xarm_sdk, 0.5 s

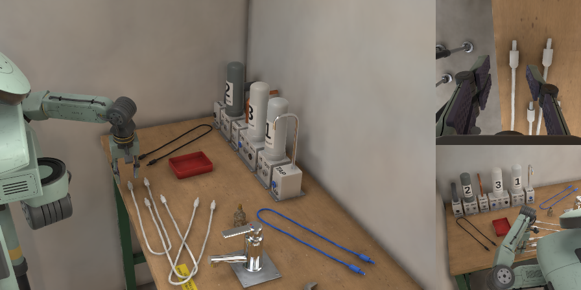R 476 173 65, 1 18 -98, 100 -6 0, 46. Base. Camera 250 -1147 949, 33 80 -51, 93 -38 1
arm.set_servo_cartesian([476.4, 172.9, 65.2, -180.0, -10.2, 86.6])
arm.set_gripper_position(326)
base.move(0.0, 0.0, 0.0)

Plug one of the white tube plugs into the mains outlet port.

arm.set_servo_cartesian([484.8, 167.3, 27.5, -180.0, -10.2, 86.5])
arm.set_gripper_position(202)
